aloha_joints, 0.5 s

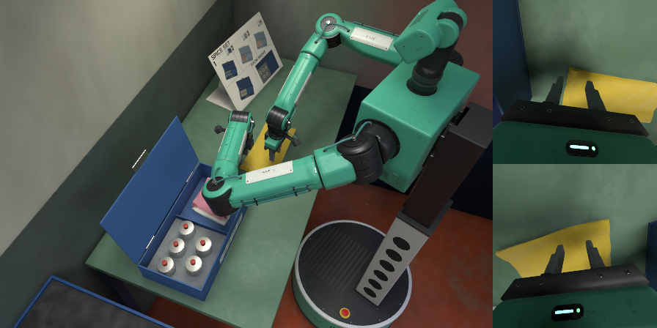R joints 91 -5 -121 94 -92 60 -92, 451 113 919, 2 -1 -100, -19 98 -2, 42. L joints 62 44 -83 103 -111 82 76, 542 207 913, -1 -2 -100, 29 -96 2, 42. Torso joints 762. Base. Camera -140 946 2135, 42 -46 -78, -75 -66 -1
[1.076, 0.768, -1.441, 1.794, -1.945, 1.426, 1.323, 0.38, 1.596, -0.079, -2.114, 1.638, -1.605, 1.041, -1.604, 0.38, 0.762, 0.000, 0.000, 0.000]

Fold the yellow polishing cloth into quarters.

[1.046, 0.764, -1.449, 1.776, -1.965, 1.388, 1.316, 0.38, 1.530, -0.207, -2.110, 1.514, -1.623, 1.066, -1.673, 0.38, 0.765, 0.000, 0.000, 0.000]
